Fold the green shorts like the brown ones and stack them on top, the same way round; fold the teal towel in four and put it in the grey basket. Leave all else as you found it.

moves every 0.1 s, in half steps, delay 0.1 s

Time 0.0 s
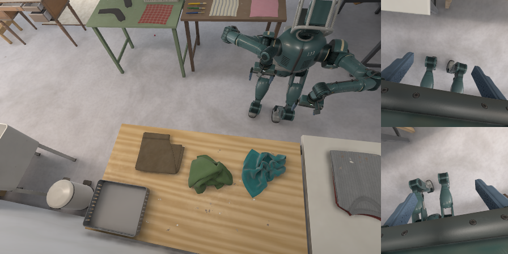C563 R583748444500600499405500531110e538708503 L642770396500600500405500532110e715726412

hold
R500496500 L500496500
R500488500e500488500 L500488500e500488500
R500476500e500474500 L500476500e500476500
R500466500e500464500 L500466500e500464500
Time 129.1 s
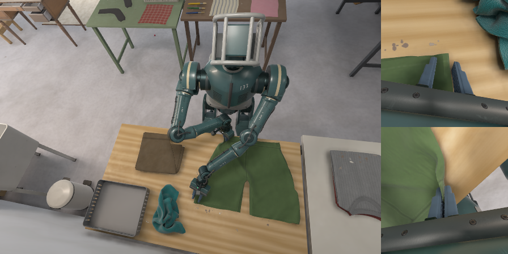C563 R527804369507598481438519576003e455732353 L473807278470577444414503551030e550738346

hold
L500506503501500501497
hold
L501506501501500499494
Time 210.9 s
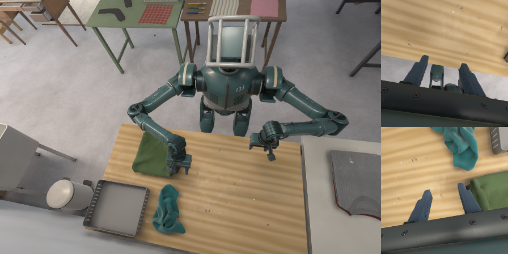C563 R461739302494594466402500517049e411703372 L556729327494600501402494517060e630696341

R488546469493506504500
R484554465493506504500
R484558462490506504500
R484560459490508504500
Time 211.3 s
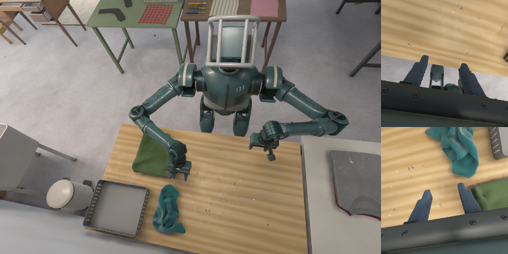C563 R459749296489592462402498521049e412707370 L556729327494600501402494517060e630696341

R485560461492508506500
R485560461490506507500
R485562461489506506500
R485562461490508504500
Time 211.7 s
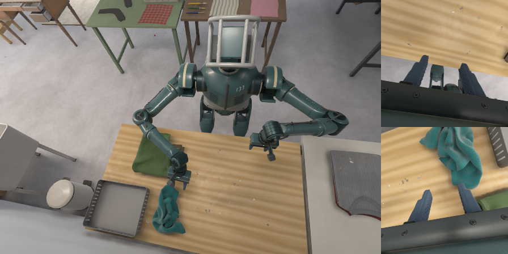C563 R455763287483588456404495527049e415713368 L556729327494600501402494517060e630696341

R487560462490508504500
R487560462490506504500
R487562462492506506500
R487560459494504503500
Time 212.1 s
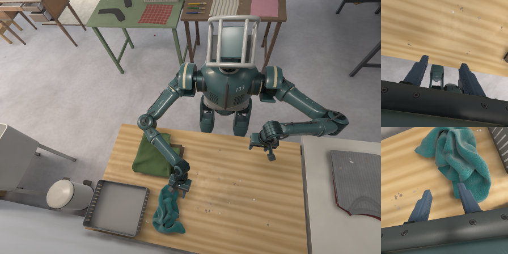C563 R452777278477584451406494533049e419720365 L556729327494600501402494517060e630696341

R488560458
R488558461499500501500
R490560462
R493558468
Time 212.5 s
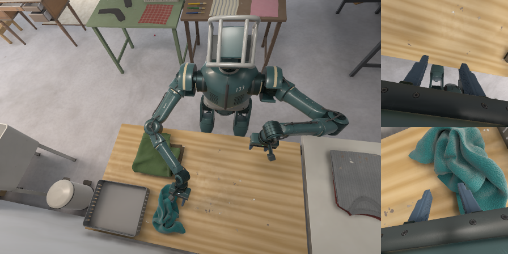C563 R449790269475583450407493535049e427726361 L556729327494600501402494517060e630696341

R495554476
R497542483
R498532490
R499516496
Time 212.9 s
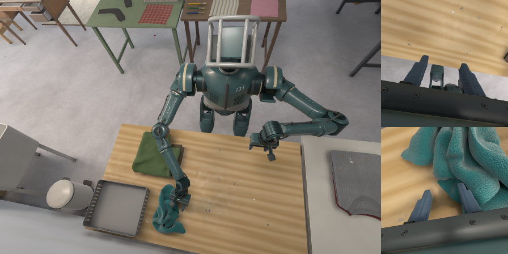C563 R447802263475583450407493535049e435732357 L556729327494600501402494517060e630696341

hold
hold
R500504500
R500506500
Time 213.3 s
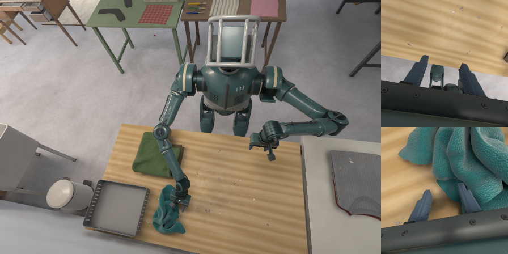C563 R447804263475583450407493535049e436733357 L556729327494600501402494517060e630696341

R500506500
R500506500
R500508500
R500508500
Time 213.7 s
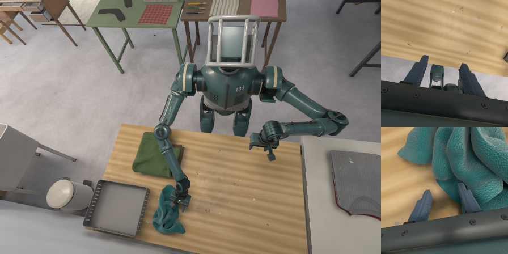C563 R447804263474582449407492535049e437733357 L556729327494600501402494517060e630696341

R500508500
R500508500
R500508500
hold
R500506500
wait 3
R500504500
hold
R500506500
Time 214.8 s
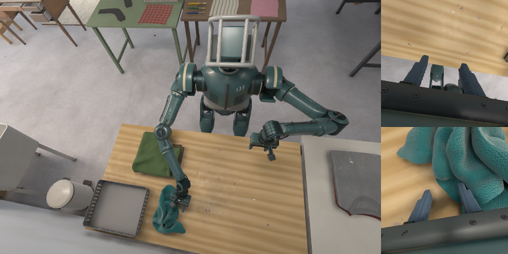C563 R447805263474582450407492535049e437733357 L556729327494600501402494517060e630696341

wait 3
R500506500501502501500
R500506500501504504500
R500506500503506506500
R500506500503508508500
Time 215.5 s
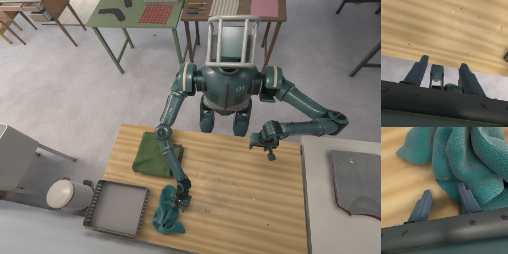C563 R447805263471582450407490537049e438733356 L556729327494600501402494517060e630696341

R500508500506510511500
R500506500506510511500
R501506501504510510500
R500508500503508508500
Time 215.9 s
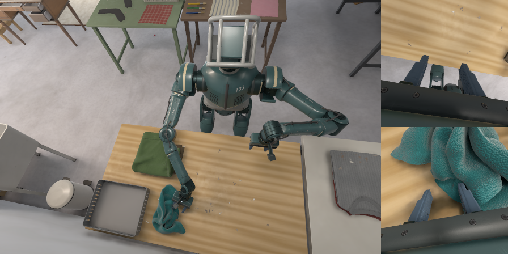C563 R447805263463581455411482541049e444734354 L556729327494600501402494517060e630696341

R499508499503506508500
hold
R497508500
R496508499501502501500
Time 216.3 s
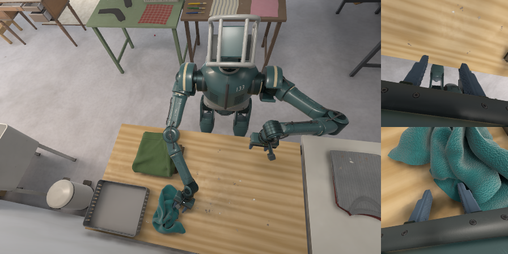C563 R448805263456579458414476545049e449734352 L556729327494600501402494517060e630696341

R499506499
hold
R497506497
hold
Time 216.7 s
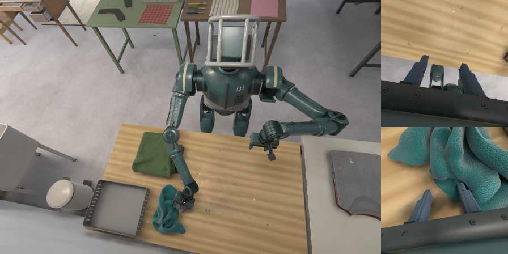C563 R448805263455579459414475545049e449734352 L556729327494600501402494517060e630696341

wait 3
R497504497500500500494
hold
hold
R497504500499502501500
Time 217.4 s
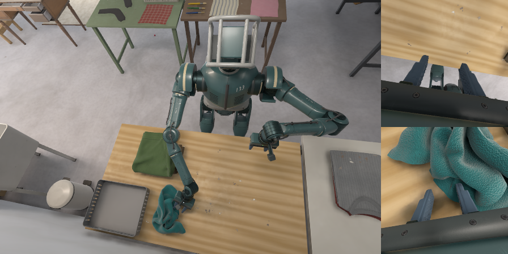C563 R448805263456580459414476545043e449734352 L556729327494600501402494517060e630696341

R497504500499502501493
hold
hold
R497504500
R497504500501500501492
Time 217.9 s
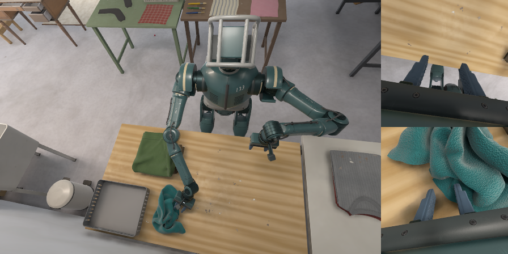C563 R448805263455579458414476546036e449734352 L556729327494600501402494517060e630696341

hold
hold
R497504500
R497504500500500500493
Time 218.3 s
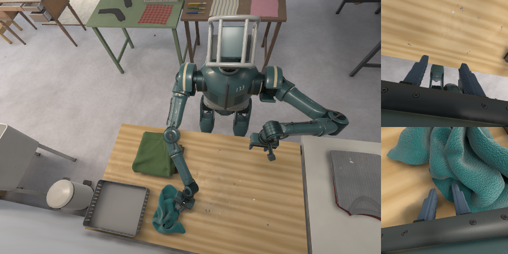C563 R448805263455579459414475546028e450734352 L556729327494600501402494517060e630696341

hold
hold
R500504500
R500504500500500500493
hold
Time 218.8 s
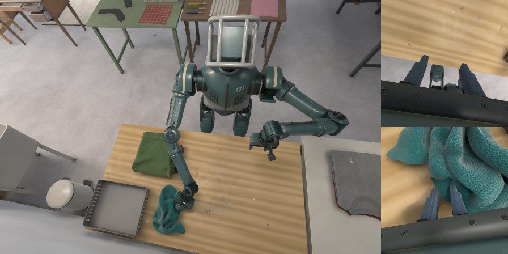C563 R448805263455579458414476546021e449734352 L556729327494600501402494517060e630696341

R497504500
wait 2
R497506500
R497506500501502501494
hold
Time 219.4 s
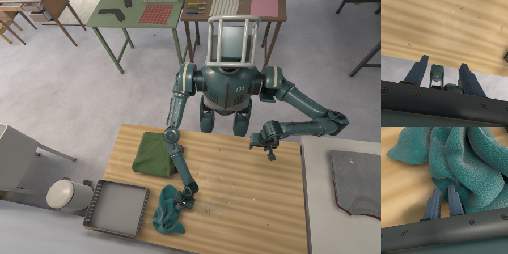C563 R448806263456579458414476545014e449734352 L556729327494600501402494517060e630696341

R497504500
hold
R500504500500500500495
hold
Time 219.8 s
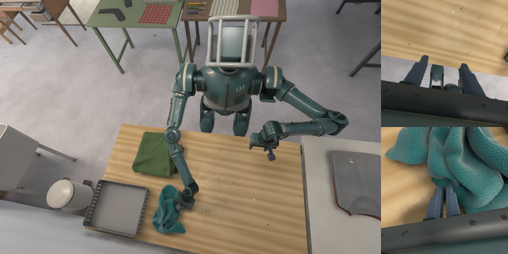C563 R447806263455579459415475546007e450734352 L556729327494600501402494517060e630696341

hold
hold
R503506500
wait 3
R504496499 L504502499
R507486499 L511504497
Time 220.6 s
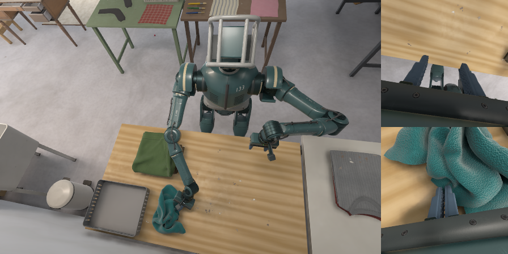C563 R447806263454579459415475546004e450734352 L556729327494600501402494517060e630696341

R511472497 L520504497
R514462497499498499500 L525506497
R520456497499496499500 L531510497492508503500
R524454498497494497500 L535512495484514504500
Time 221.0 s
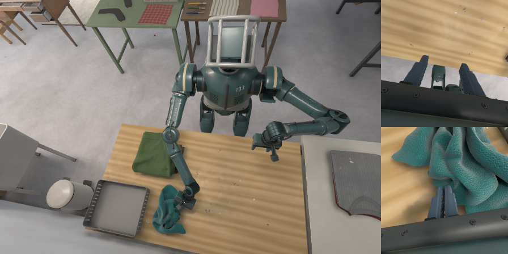C563 R449802263455579459415475546004e448731351 L559729326494600501402494517060e633698343

R530452498496492496500 L538512495479516504500
R531456500496492496500 L538512498479518504500
R537460500497492497500 L537512500479518504500
R538462501497492497500 L538514498480518506500
